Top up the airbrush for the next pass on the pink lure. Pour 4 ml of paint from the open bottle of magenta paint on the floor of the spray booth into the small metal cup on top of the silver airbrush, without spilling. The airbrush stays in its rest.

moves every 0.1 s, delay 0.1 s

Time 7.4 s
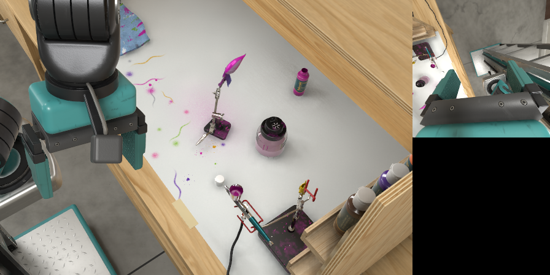C556 R469614313492593464417474451094e413570357

hold
R503502503500498500500
R508505507500494501500
R513509511500489501500
R517513514500485502500
R519517516500483502500
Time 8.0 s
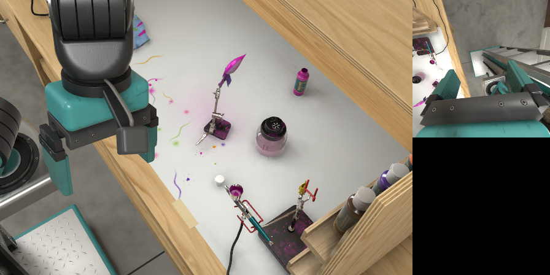C556 R474617316495593463424473441094e413570357

R521520516500482503500
R521520516499482502500
R522523517499482502500
R522524518499481502500
R523526518499481501500
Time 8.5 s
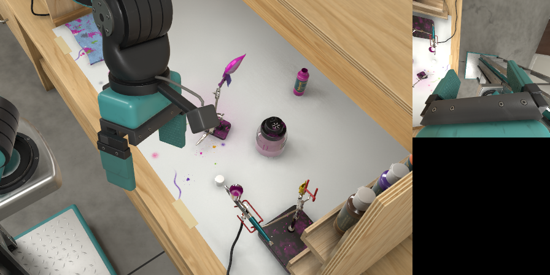C556 R485629325503592461449468420094e413570357

R523527519499481500500
R523529520500481500500
R523530522501481500500
R523531524502482499500
R523532526503482498500
